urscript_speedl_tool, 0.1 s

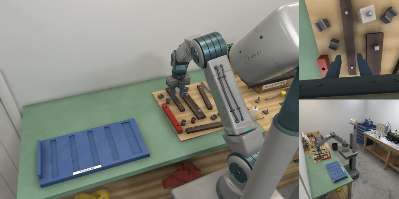R 130 785 998, -1 100 0, 94 1 33, 36. Camera 846, -1 63 78, 100 1 0

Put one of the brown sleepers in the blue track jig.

speedl(in_tool([-0.016, 0.008, 0.074, 0.00, 0.00, 0.00]), a=5)
rq_move(172)
